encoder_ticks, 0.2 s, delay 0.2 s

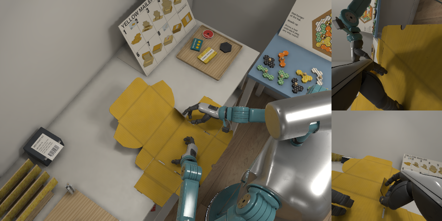R joints 7 20 -34 122 -14 -46 64, 472 -66 857, 42 47 -77, 90 -16 40, 22, tips 16 37 123, 21 90 126, 4 58 125. L joints 33 42 -60 121 26 -44 -32, 437 75 817, 62 -1 -78, -2 100 -3, 95, tips 16 7 123, 21 -99 126, 4 -106 126. Torso joints 289. Base. Camera 154 632 2365, 26 -39 -88, -82 -57 1
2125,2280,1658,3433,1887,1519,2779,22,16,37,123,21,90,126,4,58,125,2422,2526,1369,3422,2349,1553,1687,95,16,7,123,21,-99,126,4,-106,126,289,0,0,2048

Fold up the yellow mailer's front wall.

1860,2414,1797,3535,1840,1864,2832,0,18,55,114,20,66,124,4,56,122,2450,2522,1364,3410,2399,1513,1691,79,19,7,123,23,-89,128,4,-106,126,289,0,0,2048
